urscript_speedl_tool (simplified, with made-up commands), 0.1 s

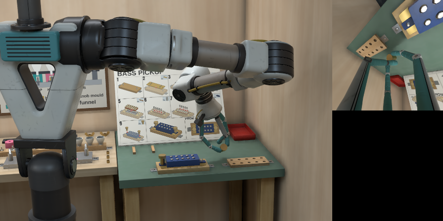R 184 604 1655, 35 91 23, -50 -3 87, 32, tips 0 28 181, 16 9 200, -18 11 200. Base. Camera 653, -1 27 96, 100 3 0

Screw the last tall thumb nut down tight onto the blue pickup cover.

speedl(in_tool([0.007, 0.030, -0.006, 0.57, -0.04, -1.03]), a=5)
rq_move(230)
set_thumb([0.000, 0.000, 0.000])
set_index([0.000, 0.000, 0.000])
set_middle([0.000, 0.000, 0.000])
set_base([0.000, 0.000, 0.00])
